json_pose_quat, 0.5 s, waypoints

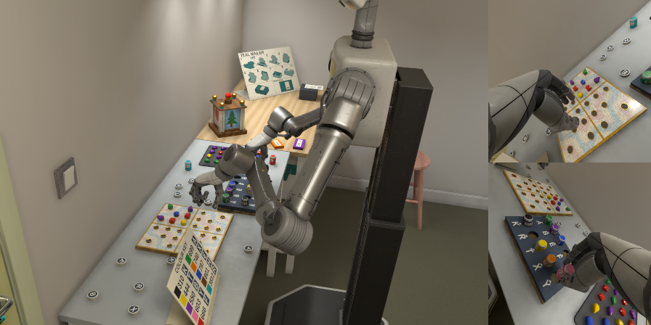R 382 -232 88, 0 0 -100, 87 50 0, 21, tips 15 32 134, 26 69 136, 6 69 135, -11 47 60. L 484 157 141, 1 -1 -100, -98 18 -1, 37, tips 14 -24 134, 26 -78 135, 7 -78 135, -11 -44 71. Base. Camera 159 1407 990, 14 -87 -47, -98 -19 4
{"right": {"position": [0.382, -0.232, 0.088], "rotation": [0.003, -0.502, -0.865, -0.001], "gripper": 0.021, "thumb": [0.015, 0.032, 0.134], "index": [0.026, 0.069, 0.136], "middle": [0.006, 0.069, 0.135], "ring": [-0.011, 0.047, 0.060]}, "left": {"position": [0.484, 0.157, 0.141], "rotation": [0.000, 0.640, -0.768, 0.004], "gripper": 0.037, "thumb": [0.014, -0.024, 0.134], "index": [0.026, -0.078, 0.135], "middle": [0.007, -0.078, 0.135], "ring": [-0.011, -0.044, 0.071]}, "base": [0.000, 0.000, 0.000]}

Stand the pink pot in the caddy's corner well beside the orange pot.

{"right": {"position": [0.381, -0.231, 0.055], "rotation": [0.001, -0.498, -0.867, 0.003], "gripper": 0.006, "thumb": [0.014, 0.049, 0.129], "index": [0.024, 0.058, 0.133], "middle": [0.007, 0.063, 0.133]}, "left": {"position": [0.485, 0.157, 0.141]}}
